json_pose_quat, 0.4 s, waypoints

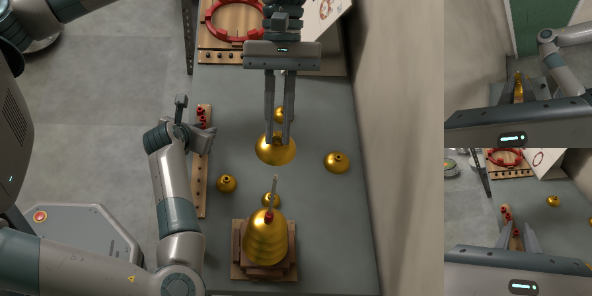R 512 187 66, 28 65 -71, 92 -40 0, 31. L 661 -58 386, 0 -71 -71, -100 0 0, 17. Base. Camera 581 -588 1134, -2 56 -83, 100 3 0
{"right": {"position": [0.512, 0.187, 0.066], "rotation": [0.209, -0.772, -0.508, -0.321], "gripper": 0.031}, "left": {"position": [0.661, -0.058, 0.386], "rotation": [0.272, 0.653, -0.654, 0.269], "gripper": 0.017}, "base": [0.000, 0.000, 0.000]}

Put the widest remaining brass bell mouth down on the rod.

{"right": {"position": [0.511, 0.188, 0.050]}, "left": {"position": [0.661, -0.086, 0.386], "gripper": 0.011}}
